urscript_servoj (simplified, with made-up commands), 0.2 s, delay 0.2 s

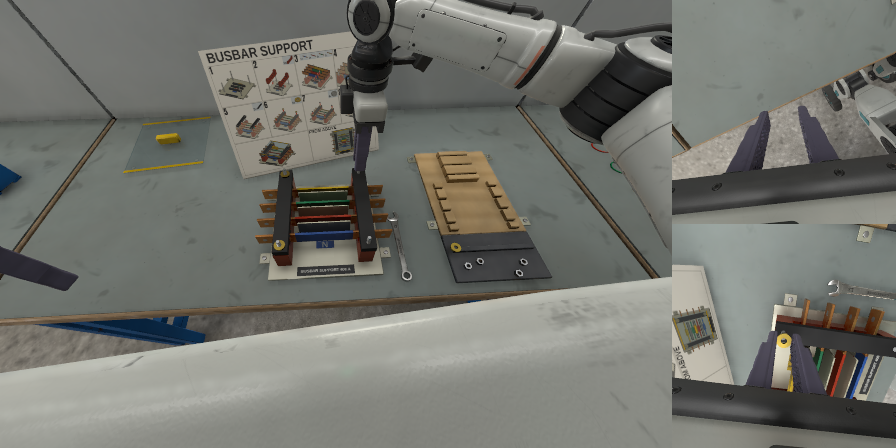R joints 88 24 -83 81 87 -96 -29, 524 -117 102, 0 0 -100, -100 9 0, 20. L joints 132 91 -119 128 -83 101 15, 311 390 141, 0 0 -100, -39 -92 0, 41. Torso joints 323. Base. Camera 138 -9 469, 52 -7 -85, -14 -99 0
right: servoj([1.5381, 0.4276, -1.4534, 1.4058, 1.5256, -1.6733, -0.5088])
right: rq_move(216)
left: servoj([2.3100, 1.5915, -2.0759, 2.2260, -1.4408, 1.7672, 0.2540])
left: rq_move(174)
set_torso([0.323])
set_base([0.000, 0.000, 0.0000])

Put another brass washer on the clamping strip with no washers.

right: servoj([1.5303, 0.4306, -1.4519, 1.4093, 1.5181, -1.6673, -0.5091])
right: rq_move(255)
left: servoj([2.3074, 1.5930, -2.0787, 2.2268, -1.4439, 1.7634, 0.2531])
set_torso([0.324])
set_base([0.000, 0.000, 0.0003])
